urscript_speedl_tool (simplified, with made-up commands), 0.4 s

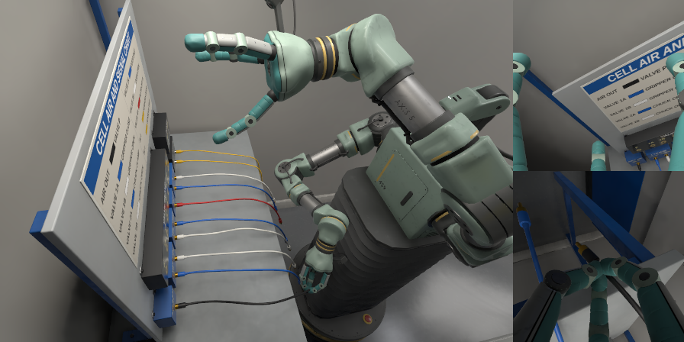R 246 888 301, -20 84 -50, -29 -54 -79, 0, tips 0 -2 147, 7 5 147, -6 4 148. L -53 197 346, -96 17 -21, -21 0 98, 142, tips 0 82 147, 71 -41 147, -71 -41 147. Base. Camera 1732, 6 74 67, 100 -8 0

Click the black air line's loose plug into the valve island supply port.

right: speedl(in_tool([-0.036, 0.069, -0.091, 0.16, -0.07, -0.70]), a=5)
right: rq_move(142)
right: set_thumb([0.000, 0.000, 0.000])
right: set_index([0.000, 0.000, 0.000])
right: set_middle([0.000, 0.000, 0.000])
left: speedl(in_tool([0.000, 0.000, 0.000, 0.00, 0.00, 0.00]), a=5)
left: rq_move(0)
left: set_thumb([0.000, 0.000, 0.000])
left: set_index([0.000, 0.000, 0.000])
left: set_middle([0.000, 0.000, 0.000])
set_base([0.000, 0.000, 0.000])
